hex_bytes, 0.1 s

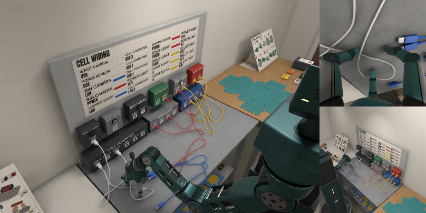R -98 956 624, 0 100 0, 98 0 -21, 74, tips 0 -44 152, 39 23 153, -40 23 153. Base. Camera 976, 1 61 79, 100 -1 0

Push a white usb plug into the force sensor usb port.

8067FE7548008008007FC8007F27FD8008008008137EF7F9800800800
